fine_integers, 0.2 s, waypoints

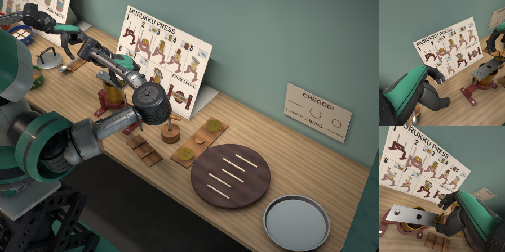R 475 -58 219, 0 0 -100, 95 -30 0, 41, tips 10 20 124, 24 75 125, 6 76 125, -10 40 66, -21 40 59. L 479 173 224, -8 -38 -92, -98 20 0, 44, tips 15 -17 124, 23 -76 125, 6 -76 125, -10 -40 66, -21 -39 60. Base. Camera -408 -1111 1445, 51 44 -74, 62 -78 -4
47484,-5765,21894,25359,18525,-86,4051,1032,2006,12410,2416,7544,12525,600,7568,12493,-999,3986,6583,-2117,3959,5938,47938,17266,22416,17763,-21801,3516,4421,1472,-1704,12432,2331,-7630,12544,631,-7621,12523,-1007,-4014,6617,-2107,-3866,5976,0,0,0

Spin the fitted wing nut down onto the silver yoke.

48825,-4424,21886,25254,18666,-94,4432,1395,1591,12411,2413,7550,12522,597,7574,12489,-1008,3991,6600,-2081,3961,5937,47925,17375,22427,17775,-21782,3448,4429,1478,-1692,12433,2329,-7635,12542,625,-7652,12515,-1012,-3978,6539,-2076,-3858,5983,-2,-22,2
